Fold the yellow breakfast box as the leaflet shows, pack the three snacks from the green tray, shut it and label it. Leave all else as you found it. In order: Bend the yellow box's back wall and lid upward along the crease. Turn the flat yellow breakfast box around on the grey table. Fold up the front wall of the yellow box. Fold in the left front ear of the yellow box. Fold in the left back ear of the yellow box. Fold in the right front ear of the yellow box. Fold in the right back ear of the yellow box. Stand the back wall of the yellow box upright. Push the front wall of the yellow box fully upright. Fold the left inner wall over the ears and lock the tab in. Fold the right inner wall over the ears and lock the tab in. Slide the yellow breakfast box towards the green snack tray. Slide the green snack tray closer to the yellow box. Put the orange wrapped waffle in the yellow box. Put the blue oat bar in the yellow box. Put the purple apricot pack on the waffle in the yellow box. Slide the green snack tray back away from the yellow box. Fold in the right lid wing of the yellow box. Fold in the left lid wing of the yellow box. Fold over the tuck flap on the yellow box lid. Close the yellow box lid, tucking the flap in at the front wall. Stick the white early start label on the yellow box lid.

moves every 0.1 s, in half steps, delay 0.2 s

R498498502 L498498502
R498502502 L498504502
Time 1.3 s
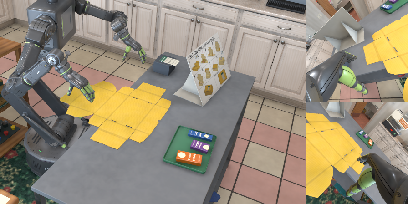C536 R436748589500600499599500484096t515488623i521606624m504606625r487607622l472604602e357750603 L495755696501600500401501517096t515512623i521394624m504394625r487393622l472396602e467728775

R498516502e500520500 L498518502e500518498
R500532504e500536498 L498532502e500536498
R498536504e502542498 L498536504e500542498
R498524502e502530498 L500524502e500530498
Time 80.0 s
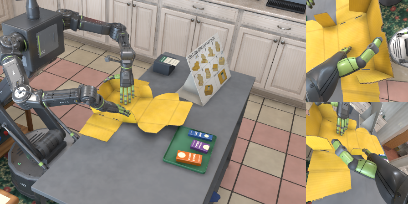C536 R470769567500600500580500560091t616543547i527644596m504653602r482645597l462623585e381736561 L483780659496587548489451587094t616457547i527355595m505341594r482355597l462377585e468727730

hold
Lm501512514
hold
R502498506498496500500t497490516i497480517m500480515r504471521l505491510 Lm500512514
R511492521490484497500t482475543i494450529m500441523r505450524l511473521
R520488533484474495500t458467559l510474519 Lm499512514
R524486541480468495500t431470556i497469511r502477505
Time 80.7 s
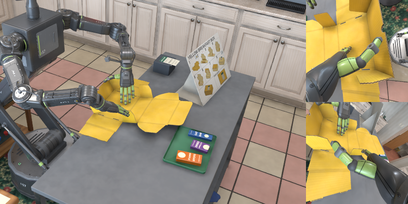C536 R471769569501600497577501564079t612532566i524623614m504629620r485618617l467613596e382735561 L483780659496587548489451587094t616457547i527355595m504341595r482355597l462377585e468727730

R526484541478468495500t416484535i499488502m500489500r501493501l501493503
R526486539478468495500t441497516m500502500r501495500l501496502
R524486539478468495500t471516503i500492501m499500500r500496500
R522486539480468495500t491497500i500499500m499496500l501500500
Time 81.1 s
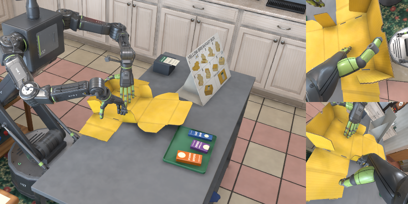C536 R477766576507598483560509579075t524503625i521591625m505594625r488593622l472594607e390733565 L483780659496587548489452587094t616457547i527355595m504341595r482355597l462377585e468727730

R524486539480466495500t496495499m500495500l501499500 Lm500512514
R524488537478466495500t498496499i500501500m500499500
R524486539478468493500t499498499i500501500m500499500l500498501 Lm501512514
R522486539480468493500l500498501
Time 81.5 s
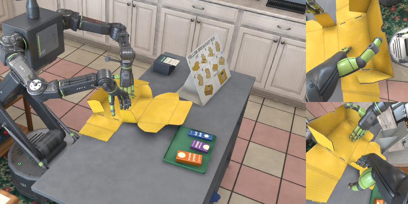C536 R482763584517594471539521590071t515504625i521590625m504592625r487591622l472592608e397730570 L483780659496587548489452587094t616457547i527355595m504341595r482355597l462377585e468727730

R518488535482470495500m500498500 Lm501512514
R511494521490482497500l500501500
R504496506496494500500 L495516510
hold
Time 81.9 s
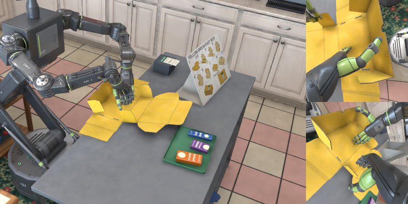C536 R486761591527589464522531593072t515504624i521590625m504591625r487591622l472591608e402727574 L483780659496588548489452587094t616457547i527355595m505341595r482355597l462377585e468727730

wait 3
R498500500 Lm500512514
R498500498
hold
hold
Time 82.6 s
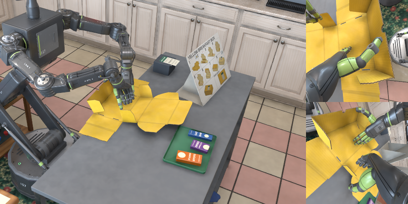C536 R486761590527589464522531593072t515503624i521590625m504590625r487591622l472593608e402727574 L483780659496588548489452587094t616457547i527355595m504342595r482355597l462377585e468727730

Lm500512514
hold
Lm501512514
R504514500
R512540499
R518558497500498500500
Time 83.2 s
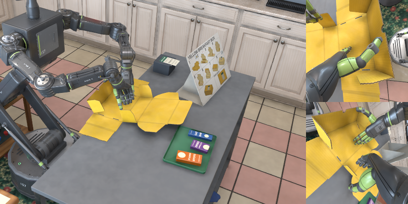C536 R487762590527589464522531593072t515503624i521590625m504590625r487591622l472593608e402728575 L483780659496588548489452587094t616457547i527355595m504342596r482355597l462377585e468727730

R518562497500496500500
R514544499
R506518500
R500502500
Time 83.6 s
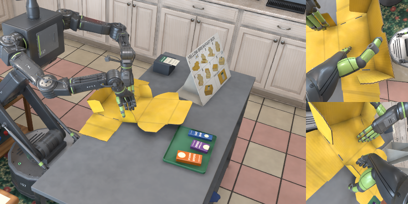C536 R490774589527589464520531593072t515503624i521590625m504590625r487591622l472593608e404732578 L483780659496588548489452587094t616457547i527355595m505342596r482355597l462377585e468727730

R498498500 Lm500512514
Rt500502500m500499500r500503500l500502499
Rt500518500i500484500m500487500r500511499l500509496
Rt499525501i502490502m499491503r499516497l500508496
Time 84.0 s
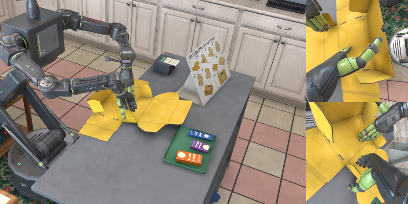C536 R490774589527589464520531593072t515504624i521590625m504590625r487592622l472593608e404732578 L483780659496588548489452587094t616457547i527355595m504342596r482355597l462377585e468727730

Rt500528499i502484499m500484497r499516496l499508496
Rt501526497i501484497m500484496r499516495l498509495
Rt503525495i500484497m501484495r499512496
Ri499485496m501486494r499508497l499505497
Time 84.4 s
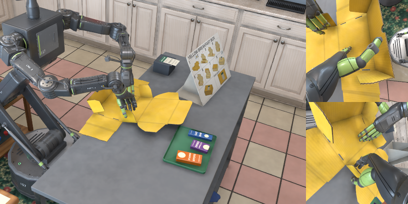C536 R491774589527589464520531593022t515534624i523571625m504572624r486611618l471603603e404732578 L483780659496588548489452587094t616457547i527355595m504342596r482355597l462377585e468727730

Ri499485494m501486493r500506498
Rt502509496i499485494m500487492r500505499
Rt503514494i499485494m500488492r500504499
Rt502517492i498486493m501488491r500504499
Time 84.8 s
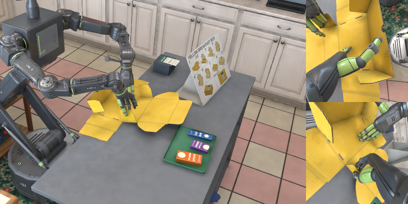C536 R491774589527589464520531593000t517544623i523560622m504556617r486622614l470608600e404732578 L483780659496588548489452587094t616457547i527355595m504342596r482355597l462377585e468727730

Rt501521490i498486493m501489491r499504498
Rt500524489i498487494m502491493
Rt499528487m502491494r500502499
hold
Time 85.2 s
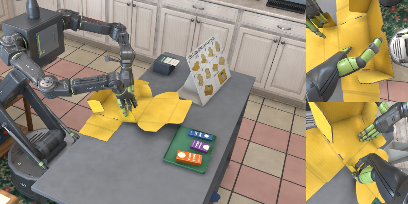C536 R491774589527589464520531593000t519543623i522557621m504553614r485626613l470608600e404732578 L483780659496588548489452587094t616457547i527355595m504342596r482355597l462377585e468727730

hold
hold
R496500500
R480498505500502500500
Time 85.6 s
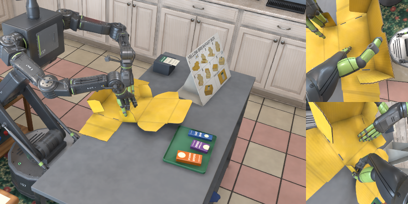C536 R491774589527589464520531593000t518543624i521557621m506553614r485628612l470608600e404732578 L483780659496588548489452587094t616457547i527355595m504342596r482355597l462377585e468727730

R461496512
R449500513500498500500e462512464
R447506513500494500500 Lm499512514
R449512513500492502500 Lm497512514
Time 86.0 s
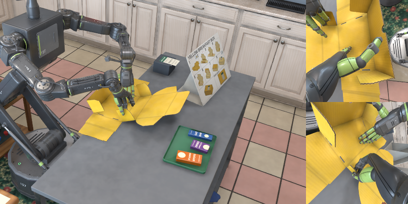C536 R484773591528589464520531593000t518542624i521556621m506553613r485628612l470608600e398734573 L483780659496588548489452587093t616457547i527355595m506342597r482355597l462377585e468727730

R451522513500488504500 Lm494513514
R455532510500488504500 Lm492511513
R460540508498490504500 Lm490510511
R472546505490494505500t500511495 Lm490509510
